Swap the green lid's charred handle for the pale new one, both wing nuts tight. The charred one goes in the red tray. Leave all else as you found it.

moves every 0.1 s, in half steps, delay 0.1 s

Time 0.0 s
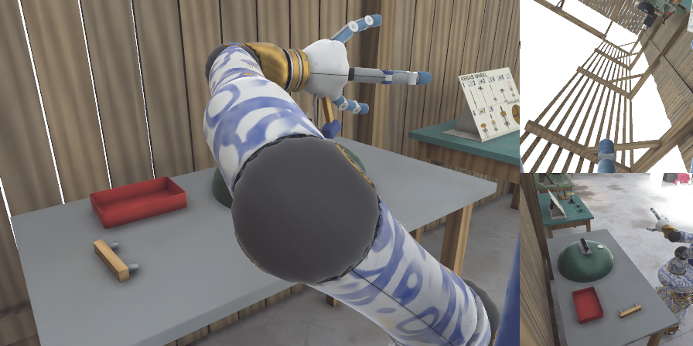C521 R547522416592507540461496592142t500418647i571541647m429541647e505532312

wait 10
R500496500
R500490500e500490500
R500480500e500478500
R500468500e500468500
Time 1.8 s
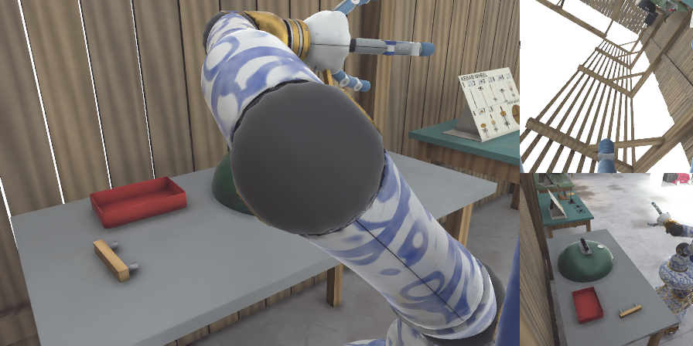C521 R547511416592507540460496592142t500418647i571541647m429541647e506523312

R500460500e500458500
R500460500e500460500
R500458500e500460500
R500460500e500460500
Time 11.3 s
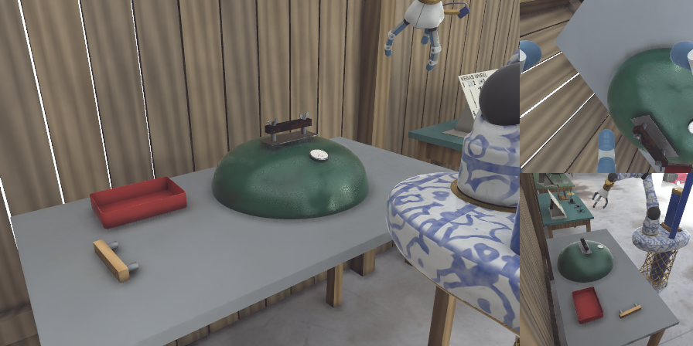C521 R602528536504587550438541433115t500434647i556533647m444533647e653474446

R418520500487514514500t500507500i491494500m509494500e455496551
R420518501488514512500t500508500i490494500m509494500e453500551
R420518501488514510500t500508500i490495499m510494499e450500552
R420520499487516509500t500508499i490494494m510494494
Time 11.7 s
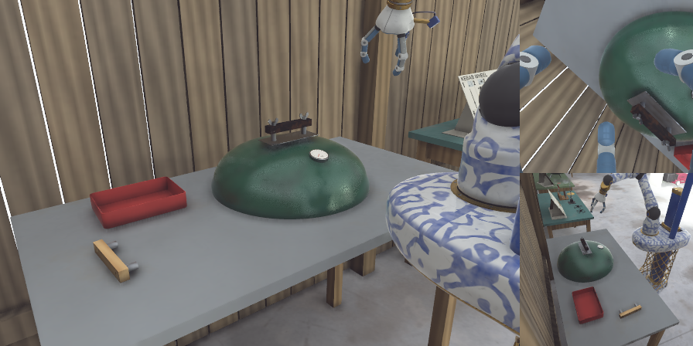C521 R584533536500591541428529437093t500441647i546526647m454526647e642472457

R419520498487516509500t500508500i489494490m511494490
R418520500487516509500t500508500i490494487m511494487
R420520501488516507500t500511495i496498494m504498494
R420520501486516506500t500512490i497498495m503498495
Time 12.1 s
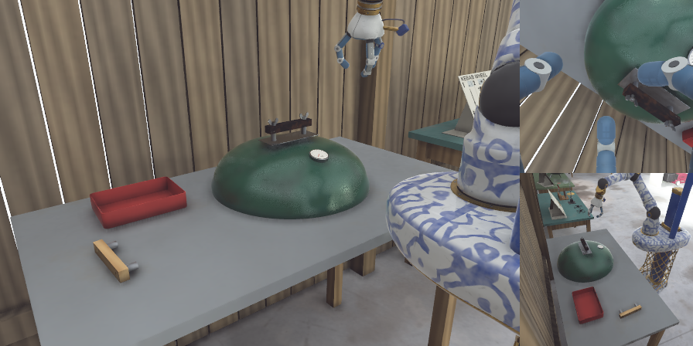C521 R563538535499595530418516445062t500453647i530517638m469517638e629473468

R420520501486516506500t500512488e438528550
R418520500487516505500t500509494i496498497m504498497e435530546
R420520501488516503500t500510500i487493493m513493493e431530542
R418520500488518503500t500498501i500501500m500501500
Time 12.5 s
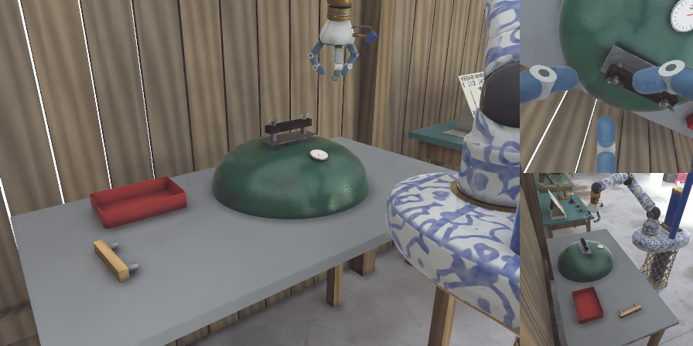C521 R548542535498598521412508453049t500466636i527516633m472516633e615479478

R418520500488518503500t500499496i503502501m497502501
R420520501488518501500
R420520501488518501500
R420522501488518501500
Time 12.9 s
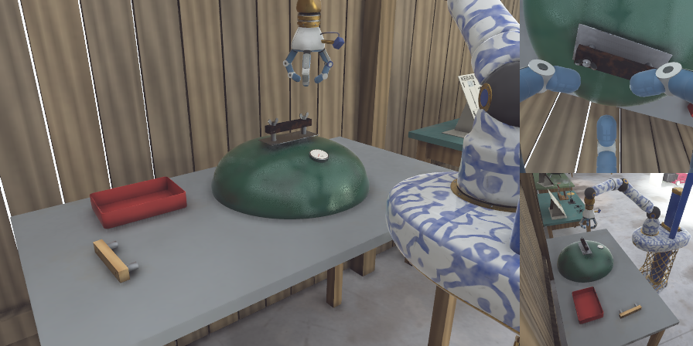C521 R528547535500600510406503467045t500469633i526515632m474515632e597486486

R427526500489520499500
R437532501492522498500
R454538502495522497500
R472542502496520498500
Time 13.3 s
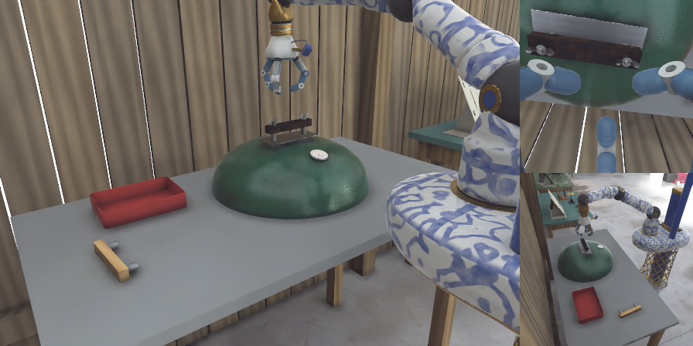C521 R512553535502600501402502481046t500469632i527516632m473516632e577497488

R484540501500516500500
R494536499500512500500
R498528499
R500522500
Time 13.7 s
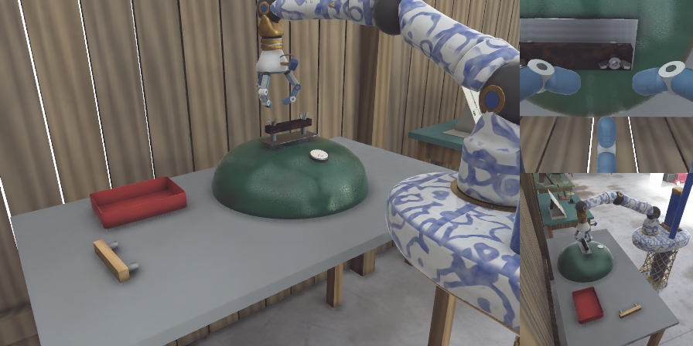C521 R507562535503600498400503494046t500469632i527516632m473516632e572502489

hold
R500502500
hold
R500500500
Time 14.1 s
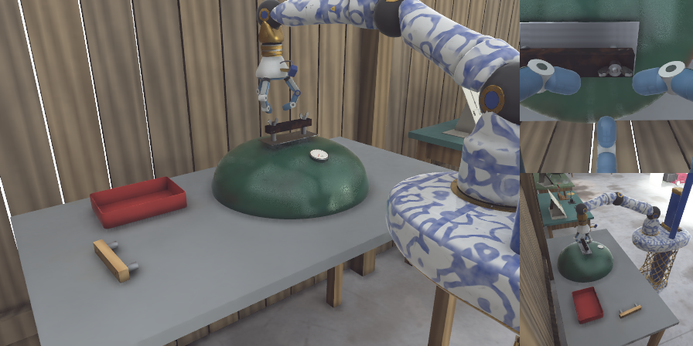C521 R507565535503600498400503495046t500469632i527516632m473516632e573503489

R501502498t500501500i498499500m502499500
R496514489503500499500t500507500i493496500m507496500
R494528481504500497500t500510500i490494500m510494500
R496532485t500509500i490494500m510494500
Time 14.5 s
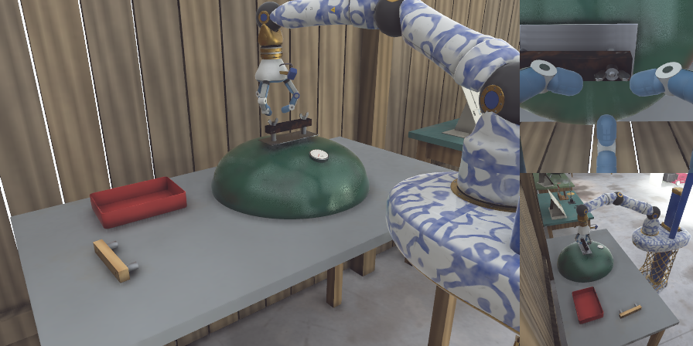C521 R507567533503600500400503494039t500473632i523514632m477514632e573503489

R500530496t500511500i491494500m509494500
R502524501t500499499i499499499m501499499
R502516501t500501499i497498498m503498498
R501510498502502501500t500502498i494497496m506497496
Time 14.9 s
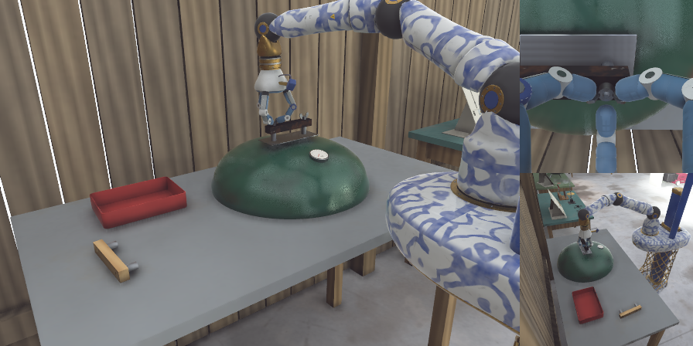C521 R507573532504600500400504494020t500481632i516509632m485509632e574504490

R501506498i495497498m505497498
R501502498500500500500i495498498m504498498
R500500500498496499500t500502499i496498498m504498498
R500500500500494500500t500502499e503508504
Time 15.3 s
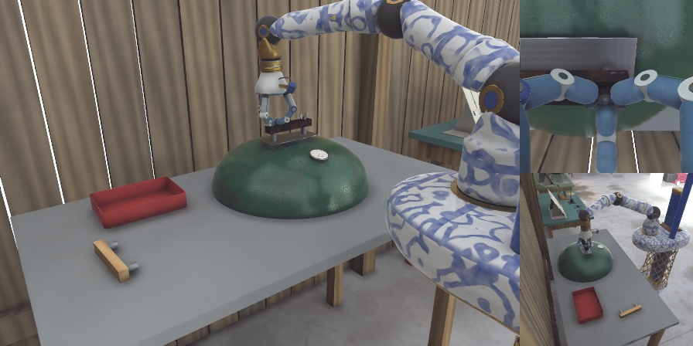C521 R507574532504600501400504495013t500484630i512506630m488507630e574504490

R502500501500490500500t500502500i496499499m504498499
R503500499500474500500
R500500500498452499500t500502500i496499499
R502500501498424499500t500502499m505497497
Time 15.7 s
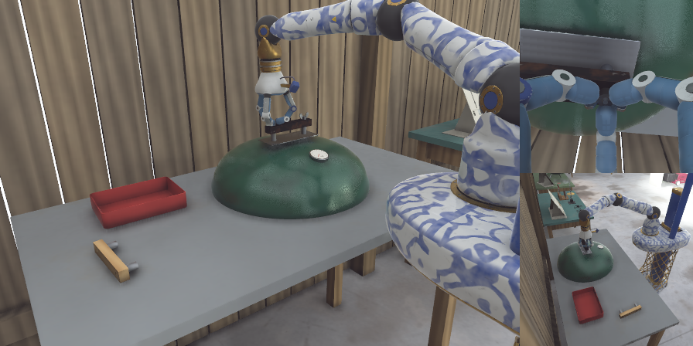C521 R507574532504600501402504479011t500485631i510506630m488507631e575505491

R502502501497400501500i497498498
R502502501497390501500
R501502503496388498500
R501502503496388498500i497499498
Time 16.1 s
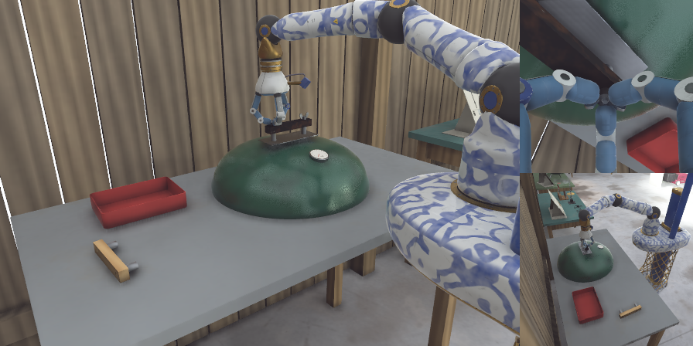C521 R507574532503600501442503418011t500485631i510505630m488507631e576507492

R501500503497388501500
R501500503497388501500
R499502502498388499500
R499502502498388499500e501518507
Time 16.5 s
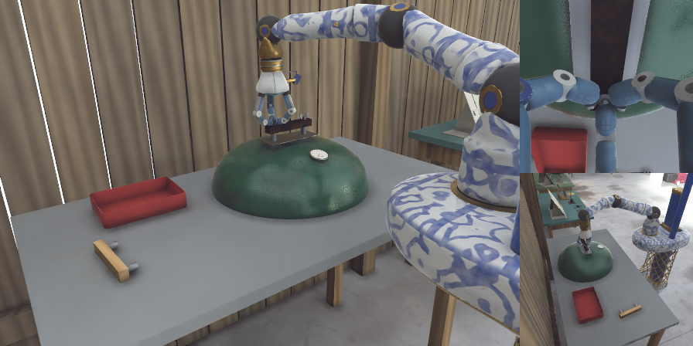C521 R507574532503600500523500403011t500485630i510505630m488507631e576509493

R500502500497386501500
R500502500496386500500
R498502499496388498500
R498502499498388499500
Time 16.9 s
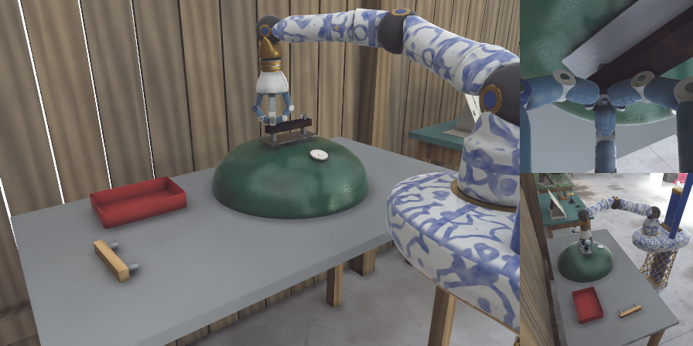C521 R507574533504600500589497454011t500485630i510505630m488506631e577512494

R498502499497388501500
R498502499496388500500
R499502497497388501500
R499502497497388501500
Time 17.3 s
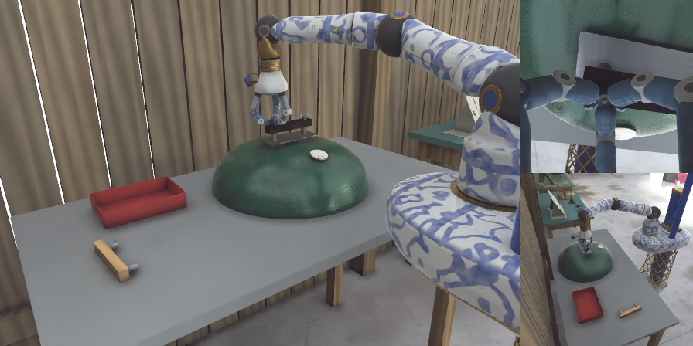C521 R506574533504600500593496536011t500485630i510505630m488506630e576514495

R501502498498388499500
R501502498498388499500e500514504
R502502496496388500500
R502502496496388500500
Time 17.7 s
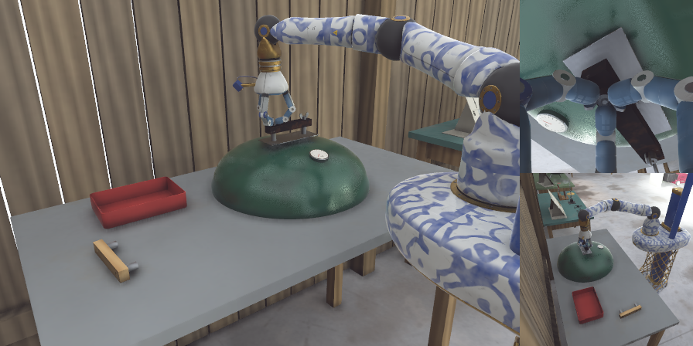C521 R506574532504600501535498594011t500485630i510504630m488506630e577516495

R502502496498386499500
R504502497498388499500
R503502499496396498500
R503502499496436498500
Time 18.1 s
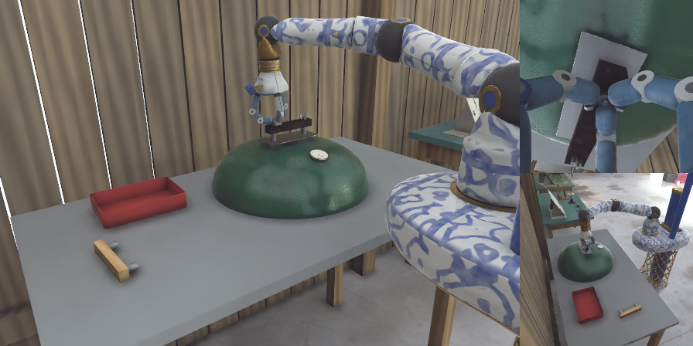C521 R506574532504600501453501588010t500485630i510505630m488507630e577517496

R503502499498476499500
hold
hold
R504500502500506500500m505497498
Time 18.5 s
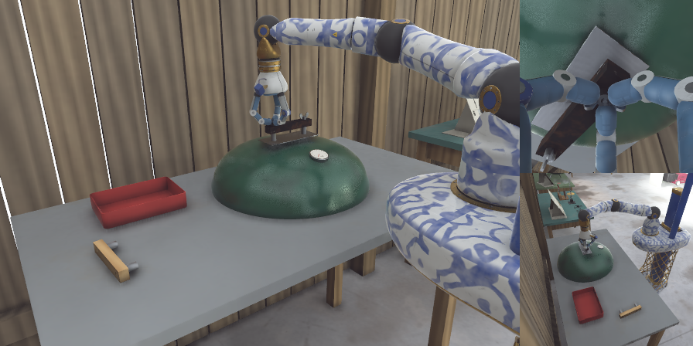C521 R506574532504600501436502577010t500485630i510505630m488507630e576517495

R504500502500508500500t500498500i500502500m501499499
R504500502500508500500t500493502i507506502m494503501
R504500502500508500500t500489504i512509503m489506502
R502500501500508500500t500489503i512509503m489507502
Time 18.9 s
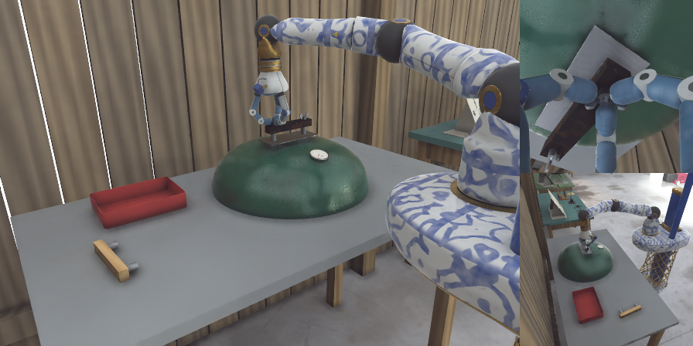C521 R507574532504600500440502580017t500481631i514507630m486508631e577517496

R500498500500510500500t500494501i510507502m493504502
R501498498500526500500t500498499i504502501
R501500498502548501500i501500500
R500500500502576501500i499499500e502502501
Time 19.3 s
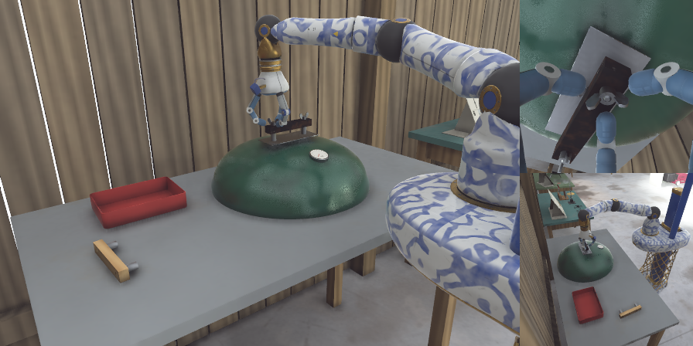C521 R507574532504600500449502586038t500473633i524514633m477513633e577517496

R500500500502598501500
R500500500503608499500
R500498500503612499500
R500498500504612500500
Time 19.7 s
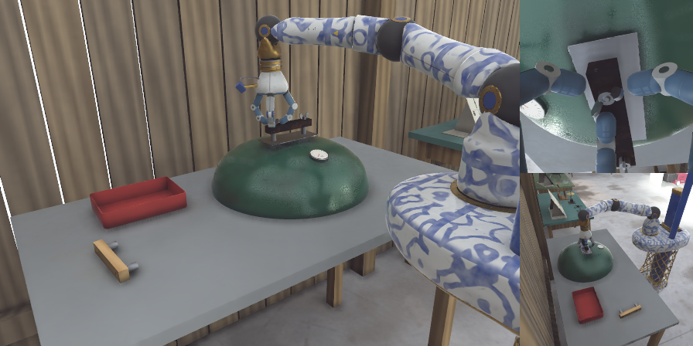C521 R507574532504600500525499597037t500473633i524513633m477513633e577516495

R500498500504610500500
R501500498502610501500e502498501
R500500500504610502500
R500500500504612500500
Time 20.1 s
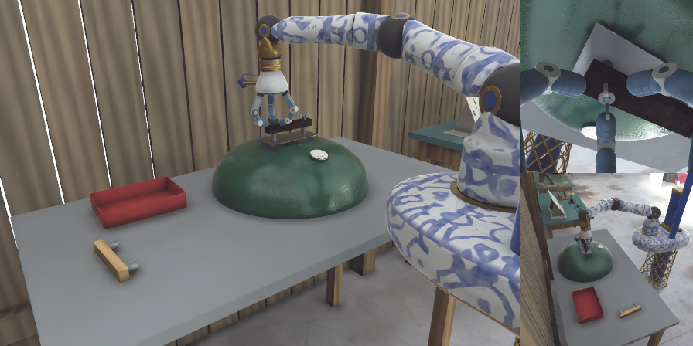C521 R507574532504600500589497546037t500473633i524513633m477513633e577515495

R500500500503612499500
R500500500502612501500
R500498500504610502500
R500498500504610500500e501494498
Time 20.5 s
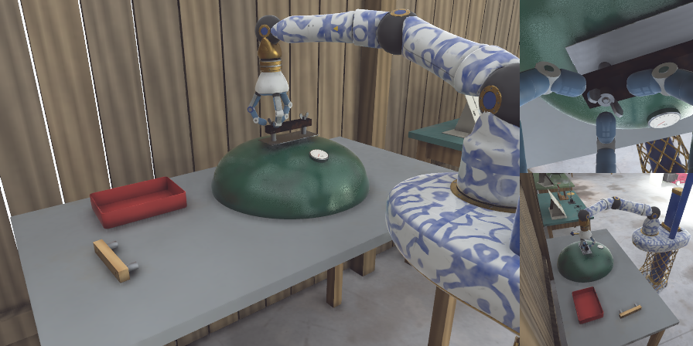C521 R507574532503600500593497464037t500473633i524513633m477513633e577513494

R500500500503612499500
R500500500502610501500
R501498498502610501500
R501498498503612499500
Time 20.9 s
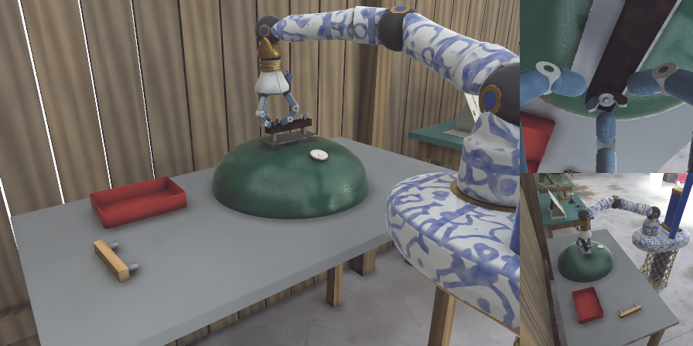C521 R507574532503600501544499410037t500473633i524513633m477513633e577511494

R500500500503612499500
R500500500503610499500
R500500500502610501500
R500498500504612502500e498494499
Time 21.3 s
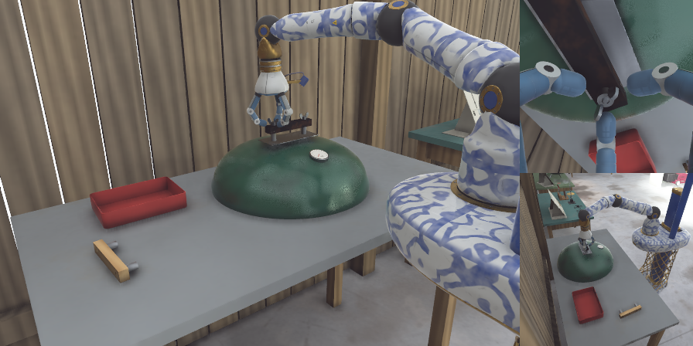C521 R507574532504600501453502412037t500473633i524513633m477513633e576508492

R500498500503610499500
R500500500503610499500
R500500500502604501500
R500500500502564501500
